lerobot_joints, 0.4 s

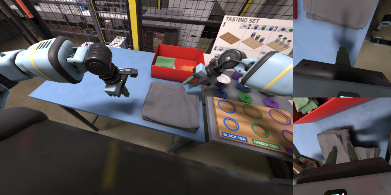R joints 113 34 -95 79 -71 60 -142, 604 -113 102, 6 50 -87, 2 -87 -50, 32. L joints 111 54 -86 127 81 -78 -17, 439 184 128, 17 -18 -97, -99 -2 -17, 0. Torso joints 409. Base. Head 14 54. Camera 183 18 504, 56 14 -81, 25 -97 0
{"right_j1.pos": 113.1, "right_j2.pos": 33.8, "right_j3.pos": -94.8, "right_j4.pos": 79.0, "right_j5.pos": -71.0, "right_j6.pos": 59.9, "right_j7.pos": -141.6, "right_grip.pos": 29, "left_j1.pos": 111.3, "left_j2.pos": 54.4, "left_j3.pos": -86.2, "left_j4.pos": 126.6, "left_j5.pos": 81.3, "left_j6.pos": -78.4, "left_j7.pos": -17.3, "left_grip.pos": 0, "t1.pos": 408.5, "forward.pos": 0.0, "left.pos": 0.0, "turn_left.pos": 0.0, "pan.pos": 14.4, "tilt.pos": 54.5}

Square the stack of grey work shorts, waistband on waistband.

{"right_j1.pos": 121.6, "right_j2.pos": 38.8, "right_j3.pos": -98.9, "right_j4.pos": 90.4, "right_j5.pos": -75.0, "right_j6.pos": 62.2, "right_j7.pos": -132.8, "right_grip.pos": 37, "left_j1.pos": 111.5, "left_j2.pos": 54.4, "left_j3.pos": -86.1, "left_j4.pos": 126.7, "left_j5.pos": 81.4, "left_j6.pos": -78.6, "left_j7.pos": -17.2, "left_grip.pos": 0, "t1.pos": 407.2, "forward.pos": -0.1, "left.pos": -0.1, "turn_left.pos": 0.0, "pan.pos": 14.4, "tilt.pos": 54.5}
